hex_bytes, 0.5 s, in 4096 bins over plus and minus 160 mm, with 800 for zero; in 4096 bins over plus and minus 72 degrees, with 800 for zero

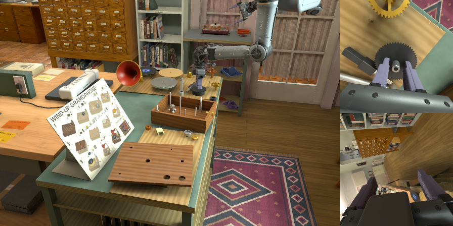R 449 408 2148, -63 47 62, 39 88 -28, 94. L 174 738 1670, 0 100 0, 12 0 -99, 33. Base. Camera 798, 0 49 87, 100 1 0

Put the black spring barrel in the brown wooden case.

8008008008008008000007FF7FE7CC800800800FFF800800800
